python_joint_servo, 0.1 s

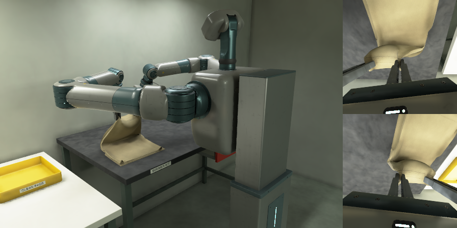R joints 100 24 -98 98 -97 68 -107, 691 -15 1021, 33 21 -92, -9 98 19, 9. L joints 93 34 -87 102 78 -76 69, 692 105 1021, 34 -20 -92, 4 98 -20, 8. Torso joints 704. Base. Camera -556 860 1432, 71 -65 -27, -68 -73 -2
right.servo_j([1.745, 0.412, -1.703, 1.703, -1.700, 1.186, -1.864])
right.gripper.move(0.009)
left.servo_j([1.615, 0.602, -1.517, 1.787, 1.365, -1.318, 1.201])
left.gripper.move(0.008)
torso.move(0.704)
base.move(0.000, 0.000, 0.000)

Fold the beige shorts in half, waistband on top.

right.servo_j([1.744, 0.413, -1.703, 1.702, -1.700, 1.185, -1.866])
right.gripper.move(0.005)
left.servo_j([1.614, 0.601, -1.517, 1.785, 1.365, -1.317, 1.201])
left.gripper.move(0.007)
base.move(-0.058, -0.001, 0.000)
